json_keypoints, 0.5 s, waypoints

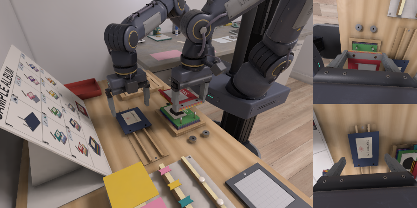R 576 101 70, -1 -1 -100, -100 -1 1, 106. L 421 211 99, 0 0 -100, 100 0 0, 90. Base. Camera 722 581 413, -37 -74 -56, -89 46 -2
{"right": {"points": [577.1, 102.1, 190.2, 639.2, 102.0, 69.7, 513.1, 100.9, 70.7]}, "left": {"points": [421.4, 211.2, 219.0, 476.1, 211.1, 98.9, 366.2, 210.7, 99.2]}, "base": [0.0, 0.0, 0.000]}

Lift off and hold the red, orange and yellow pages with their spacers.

{"right": {"points": [577.0, 102.1, 190.1, 639.2, 101.9, 69.6, 513.1, 100.8, 70.6]}, "left": {"points": [417.5, 236.3, 221.5, 469.4, 236.2, 101.4, 365.3, 235.8, 101.5]}, "base": [-0.1, 0.0, 0.000]}
